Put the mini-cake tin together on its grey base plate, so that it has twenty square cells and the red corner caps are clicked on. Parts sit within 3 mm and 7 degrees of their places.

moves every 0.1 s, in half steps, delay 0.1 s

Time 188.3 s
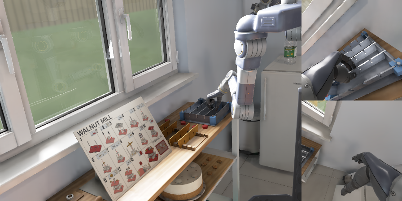C520 R646578716500600500435500576096t515488623i521606624m504606625r487607622l472604602e721575677 L577672655495600504582506443008t514465625i524442625m506442625r490458558l478459552e591639561

Lr500502504
Ll500499503
L501496496r500500502l500500502
L501486496
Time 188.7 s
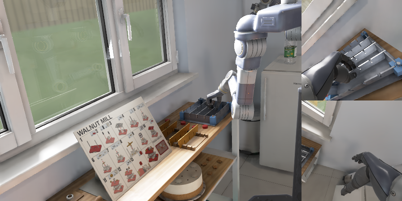C520 R646578716500600500435500576096t515488623i521606624m504606625r487607622l472604602e721575677 L577672655495600504582506443008t515465625i524442625m506442625r490461564l479461558e591639561

L499476497r500499501
L496464494r500499501
L492456488
L475468471
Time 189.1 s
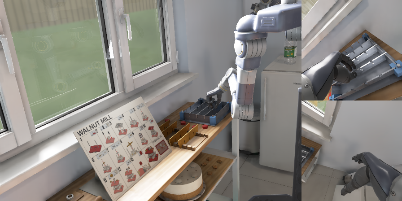C520 R646578716500600500435500576096t515488623i521606624m504606625r487607622l472604602e721575677 L577667655495600504582507443008t515465625i524442625m506442625r490460565l478461559e591639561

L459484452
L445496431
L434500421
L431500417
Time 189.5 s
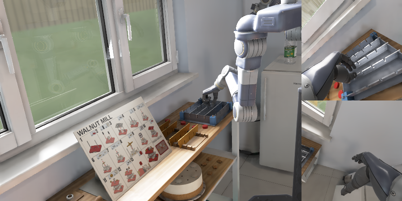C520 R646578716500600500435500576096t515488623i521606624m504606625r487607622l472604602e721575677 L569663645495600504582506443008t515465625i524442625m506442625r490460566l478461560e593640553

L431498417
L431500417
L431500417498500499500
L431500417
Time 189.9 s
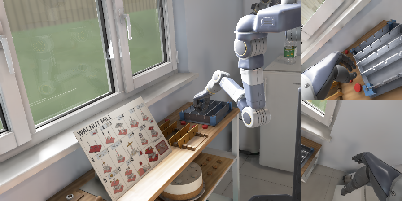C520 R646578716500600500435500576096t515488623i521606624m504606625r487607622l472604602e721575677 L553663627495600504582506443008t515465625i524442625m506442625r490460566l478461560e601639539

L431500419
L431500417
L431498417
L431498417500502500500
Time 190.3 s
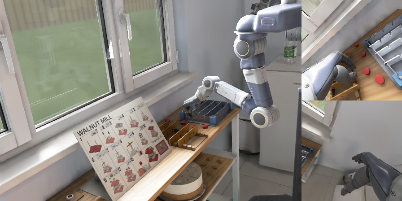C520 R646578716500600500435500576096t515488623i521606624m504606625r487607622l472604602e721575677 L538663609496600503582505443008t515465625i524442625m506442625r490460566l478461560e608637535

L433500418
L436502423
L443504432
L459512452
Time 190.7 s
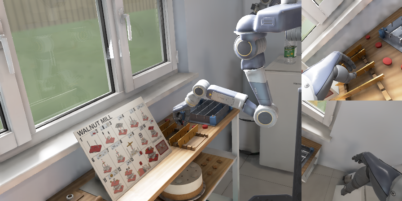C520 R646578716500600500435500576096t515488623i521606624m504606625r487607622l472604602e721575677 L523663592496600503581505442008t515465625i524442625m506442625r490460566l478461560e610638539

L478522470
L491516486
hold
hold
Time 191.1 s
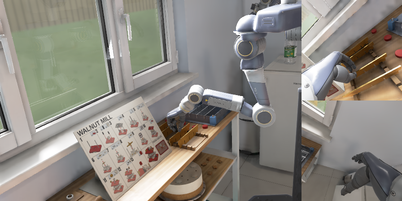C520 R646578716500600500435500576096t515488623i521606624m504606625r487607622l472604602e721575677 L517666584496600503581505442008t515465625i524442625m506442625r490460566l478461560e609638542

L503508499
L501518498
L500522500
L500524500
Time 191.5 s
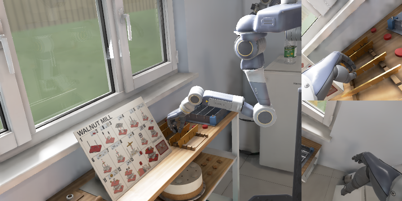C520 R646578716500600500435500576096t515488623i521606624m504606625r487607622l472604602e721575677 L517668584496600503581505442008t515465625i524442625m506442625r490460566l478461560e609638541

L501520498
L501512498
hold
hold
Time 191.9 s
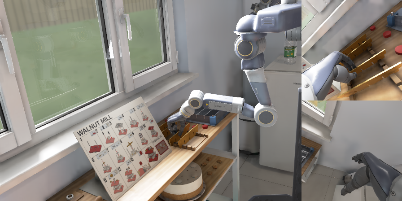C520 R646578716500600500435500576096t515488623i521606624m504606625r487607622l472604602e721575677 L517672585496600503581505442008t515465625i524442625m506442625r490460566l478461560e610638540

Lt500494499i500504500m501504500
Li500505500
Lt500494500i500505500m500505500
Lt500501500i500504500
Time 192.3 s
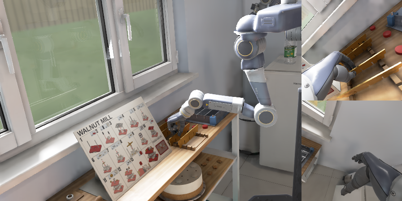C520 R646578716500600500435500576096t515488623i521606624m504606625r487607622l472604602e721575677 L517672585496600503581505442001t515461624i524445626m507445625r490460566l478461560e610638540

Lt500496498i499502499m499502499
Lt501491496i498503498m500503498r500500497l501500497
Lt501489496
Li499504498m500503498r500500497
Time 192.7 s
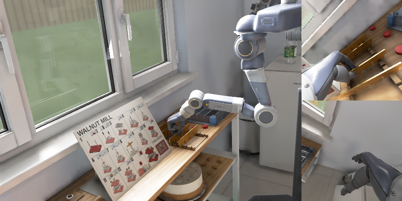C520 R646578716500600500435500576096t515488623i521606624m504606625r487607622l472604602e721575677 L517672585496600503581505442000t515461624i523446625m506446625r490460564l479461558e610638540

L501500498r500500497l501499497
Lt501492498m499504498r500500497
Li499504499
L499498497r500500497l500500498
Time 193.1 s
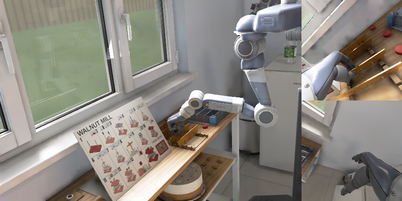C520 R646578716500600500435500576096t515488623i521606624m504606625r487607622l472604602e721575677 L517672585496600503581505442000t515460624i524446625m506446625r490460560l479460555e610638540

L499492497
L501480498
L501464498r499499498l500499498
L501452498
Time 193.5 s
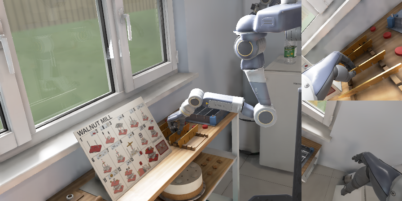C520 R646578716500600500435500576096t515488623i521606624m504606625r487607622l472604602e721575677 L517669585496600503581505442000t515460624i523446625m506446625r491460558l479460553e610638541

L506446507500504500500
L514450520500512500500t500492497r500498499l500499499
L524466542500520500500
L533482558501528498500
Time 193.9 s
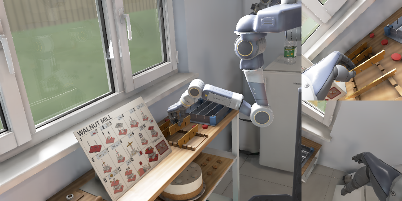C520 R646578716500600500435500576096t515488623i521606624m504606625r487607622l472604602e721575677 L519659588496600503578506437000t515460624i523446626m506446625r490459556l478459551e607639543

L540494567501534498500
L542498573501536498500
L544498573501536498500
L545500571501536498500
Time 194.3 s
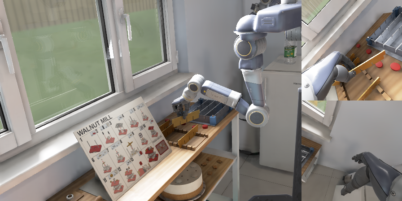C520 R646578716500600500435500576096t515488623i521606624m504606625r487607622l472604602e721575677 L528657604498600504559504420000t515460624i523446625m506446625r490458556l478458551e604639544

L542498573501536498500
L542498573501534498500
L542498573501534498500
L545500571501536498500
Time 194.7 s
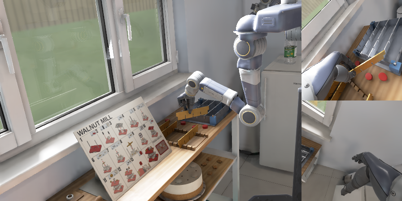C520 R646578716500600500435500576096t515488623i521606624m504606625r487607622l472604602e721575677 L538657621500600504535504407000t515460624i523446625m506446625r490458556l478458551e599640548

L545498571503536499500
L542498573503536499500
L542498573501536498500
L542498573501534498500
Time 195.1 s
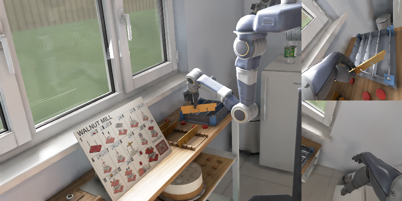C520 R646578716500600500435500576096t515488623i521606624m504606625r487607622l472604602e721575677 L548657637502600504508504400000t515460624i523446625m506446625r490458556l478458551e593640556

L542498573503534499500
L543498571503536499500
L543498571501536498500
L542498573501534498500
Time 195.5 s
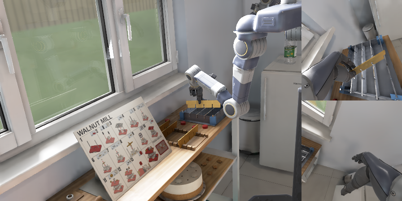C520 R646578716500600500435500576096t515488623i521606624m504606625r487607622l472604602e721575677 L558657654504600503481504402000t515460624i523446625m506446625r490458556l478458551e586637566

L542498573503534499500e481474564
L543498571503536497500
L542504568501534498500
L538510562501530498500
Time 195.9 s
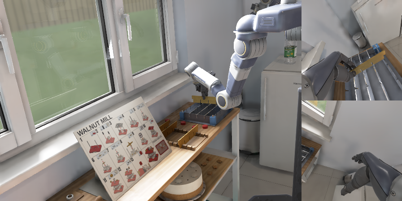C520 R646578716500600500435500576096t515488623i521606624m504606625r487607622l472604602e721575677 L567658671506600502455505411000t515460624i523446625m506446625r490458556l478458551e581631580

L527506545503522499500
L518500526503514499500
L507498509
L502498501
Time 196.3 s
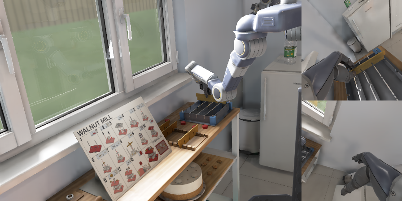C520 R646578716500600500435500576096t515488623i521606624m504606625r487607622l472604602e721575677 L573659680507600501442505419000t515460624i523446625m506446625r490458556l478458551e578625590

hold
L499498497
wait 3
L499498497
hold
hold
L499500497501502498500
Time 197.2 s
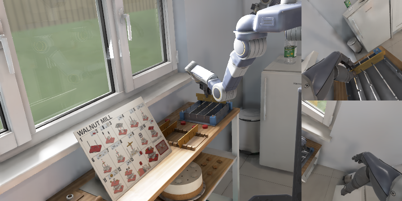C520 R646578716500600500435500576096t515488623i521606624m504606625r487607622l472604602e721575677 L573659680508600501442506419000t515460624i523446625m506446625r490458556l478458551e578625590

L500502496
L500504496503502497500
L500506496503502497500
L500508496501502498500
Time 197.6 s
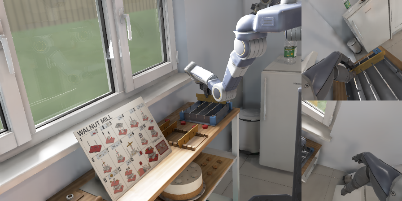C520 R646578716500600500435500576096t515488623i521606624m504606625r487607622l472604602e721575677 L573660680509600503441507420000t515460624i523446625m506446625r490458556l478458551e578625590

L500508496
L499510497
L500516496
L501518496
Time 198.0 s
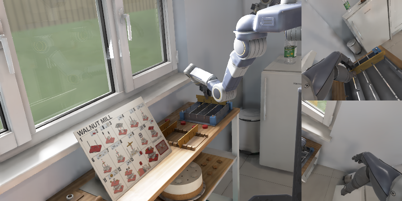C520 R646578716500600500435500576096t515488623i521606624m504606625r487607622l472604602e721575677 L573662680510599503440508420000t515460624i523446625m506446625r490458556l478458551e578625590

L501520498
L501520498
L500518496
L499512497
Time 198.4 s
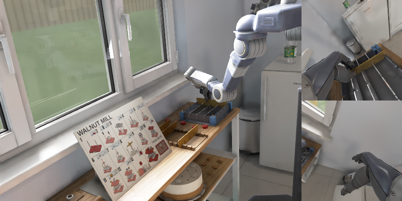C520 R646578716500600500435500576096t515488623i521606624m504606625r487607622l472604602e721575677 L573667680510599503440508420000t515460624i523446625m506446625r490458556l478458551e579626589

L499506497
hold
hold
hold
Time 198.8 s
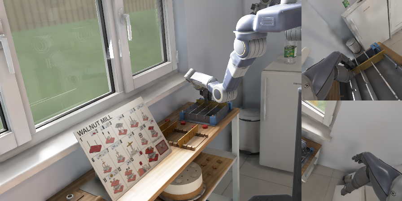C520 R646578716500600500435500576096t515488623i521606624m504606625r487607622l472604602e721575677 L573669680510599503440508420000t515460624i523446625m506446625r490458556l478458551e579626589

L501506498
L501514498t499492498i499505498m500503499r500499499
L501514498
L500512496
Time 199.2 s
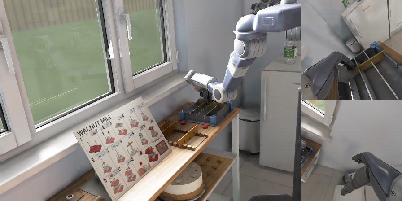C520 R646578716500600500435500576096t515488623i521606624m504606625r487607622l472604602e721575677 L573671680510599503440508420000t514460624i523446625m506446625r490457556l478458551e579626589

L500508496
hold
hold
Lt500496498i500503499m500502499
Lt500501500i500501500m500501500
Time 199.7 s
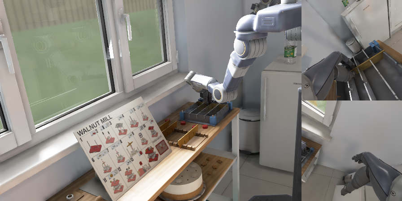C520 R646578716500600500435500576096t515488623i521606624m504606625r487607622l472604602e721575677 L573673680510599503440508420000t514460624i524446625m506446625r490457556l478458551e579626589

Lt500502500i500498500m500498500
Lt500503500i500497500m500497500
Li500497500m500496500
Lt500502500m500498500
Lt500502500r500501502l500501501
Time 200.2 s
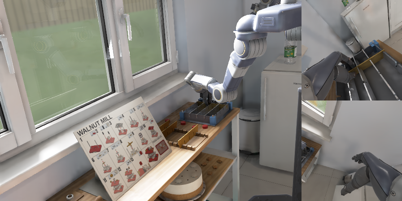C520 R646578716500600500435500576096t515488623i521606624m504606625r487607622l472604602e721575677 L573673680510599503440508420006t514463624i524443626m506442625r490457556l478458551e579626589

Lr500502506l501502505
Lt501501500r500502504l500501504
Lr500501507l500501503
Ll501502503
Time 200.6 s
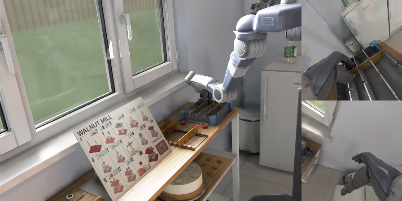C520 R646578716500600500435500576096t515488623i521606624m504606625r487607622l472604602e721575677 L573673680510599503440508420008t515465624i524442626m506442625r490459560l478460555e579626589

Lr500501504l501502503
Lr500500502
L501492498r500500502
L501484498l500499501
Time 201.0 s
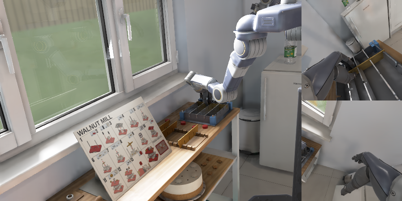C520 R646578716500600500435500576096t515488623i521606624m504606625r487607622l472604602e721575677 L573673680510599503440508420008t515465624i524442626m506442625r490460565l479462558e579626589

L499470497
L500456496l500499501
L494456489500496500500l500500501
L483470476500488500500l500500501
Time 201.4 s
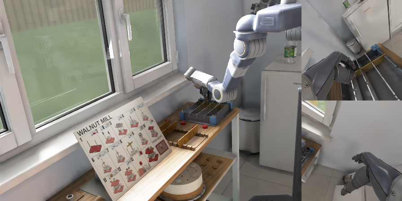C520 R646578716500600500435500576096t515488623i521606624m504606625r487607622l472604602e721575677 L573665680510599503441508420008t515465624i524442626m506442625r490460566l479461559e579626589

L469484460500480500500
L455494446500472500500
L448500436499468502500
L447500432497466501500
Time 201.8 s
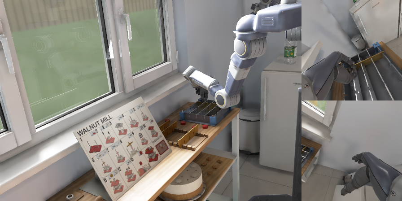C520 R646578716500600500435500576096t515488623i521606624m504606625r487607622l472604602e721575677 L565662670509600505456508411008t515465624i524442626m506442625r490460566l479461560e580630582

L445500431497464501500
L443500432499464502500
L445500433499464502500
L445500433497464501500
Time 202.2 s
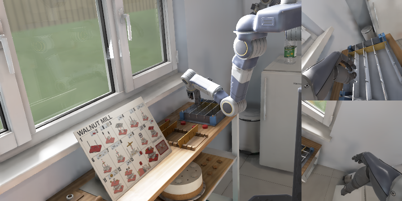C520 R646578716500600500435500576096t515488623i521606624m504606625r487607622l472604602e721575677 L552662656506600506482507402008t515465624i524442626m506442625r490460566l479461560e584636570

L445500433497466501500
L445498433499466502500
L445498433499464502500
L445500433497464501500
